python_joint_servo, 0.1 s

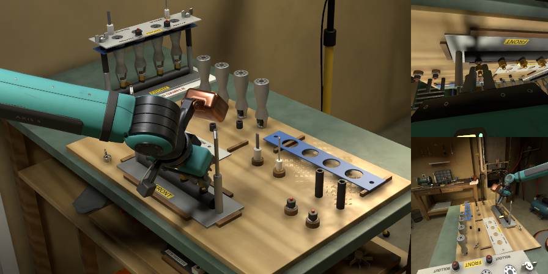R joints 23 -6 114 36 56 -72, 650 -135 930, 50 32 -81, -54 84 0, 15. Camera 218 -1101 1608, 37 79 -48, 89 -44 -5
arm.servo_j([0.406, -0.106, 1.984, 0.628, 0.974, -1.260])
arm.gripper.move(0.015)

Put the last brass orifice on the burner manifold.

arm.servo_j([0.407, -0.105, 1.990, 0.631, 0.970, -1.266])
arm.gripper.move(0.010)
